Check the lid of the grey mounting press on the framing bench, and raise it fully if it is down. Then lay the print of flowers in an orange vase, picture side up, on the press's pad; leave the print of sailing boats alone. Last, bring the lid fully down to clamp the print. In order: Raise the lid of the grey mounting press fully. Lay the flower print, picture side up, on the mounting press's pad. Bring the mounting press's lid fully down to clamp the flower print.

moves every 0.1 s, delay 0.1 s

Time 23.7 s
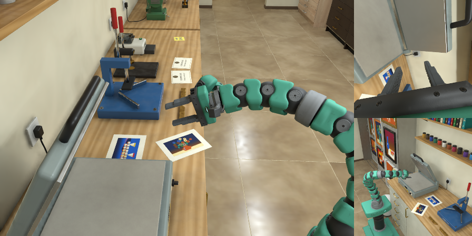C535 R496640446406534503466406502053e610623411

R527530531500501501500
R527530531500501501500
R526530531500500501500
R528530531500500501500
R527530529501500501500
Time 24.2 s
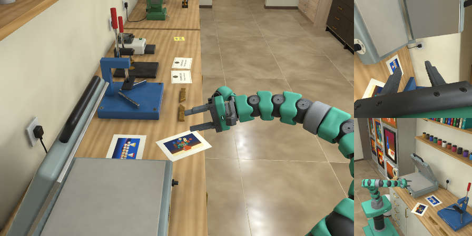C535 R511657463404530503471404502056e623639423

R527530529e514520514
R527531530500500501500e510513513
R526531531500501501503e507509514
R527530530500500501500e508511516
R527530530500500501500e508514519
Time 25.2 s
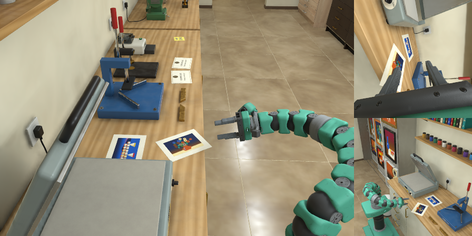C535 R541691495403522503478403501059e634658443

R514533520500500502500e503521522
R506535514501500503500e501522521
R499534509501500503500e500523518
R495532505500500503500e499523515
R493524501500500503500e498518511
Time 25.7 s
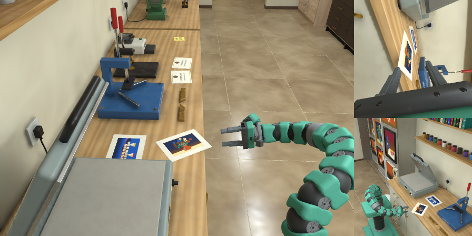C535 R545710503401516503484401500059e634671454

R495516500e497511508
R497509499
R498502499500500500500
hold
hold
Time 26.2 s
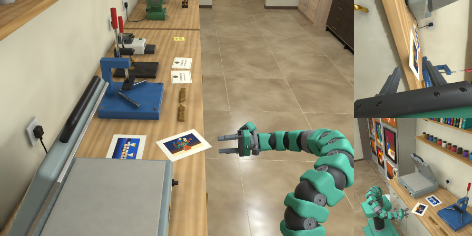C535 R543717504401514503486401500059e633674456

hold
hold
hold
R500498499
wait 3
R498499500500500501500
R495500500500500502497
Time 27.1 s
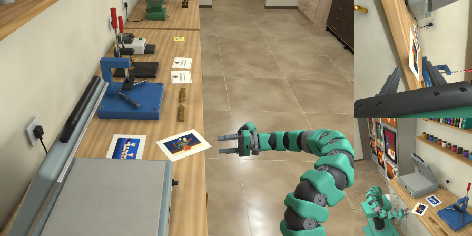C535 R543716504401513503487401500059e633674456

R491501501500500503500
R487501502500500504500
R484502502500500505494
R482503502500501506488
R483503502500501505500
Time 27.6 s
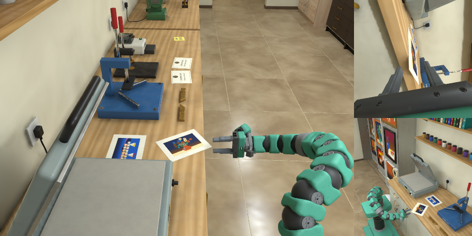C535 R536718505400505504495400501044e630681459

R486502502500500505496
R490501501
R493500500500500502500
R497499500
hold
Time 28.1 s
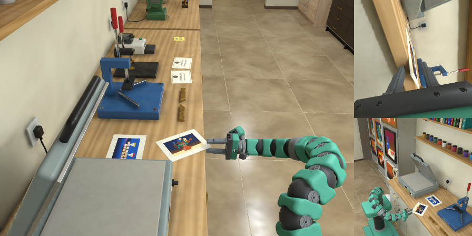C535 R531719506400500504500400501040e626685461

Re496489508
R500499499500500500460
hold
hold
hold
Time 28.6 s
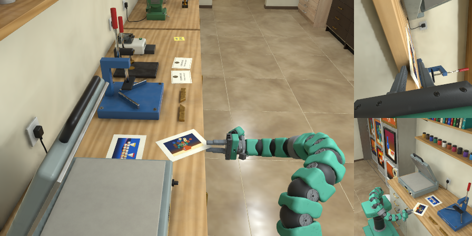C535 R531719505400500504500400501001e626683463

hold
hold
R500498500
R500494500
R500487499
R500478499
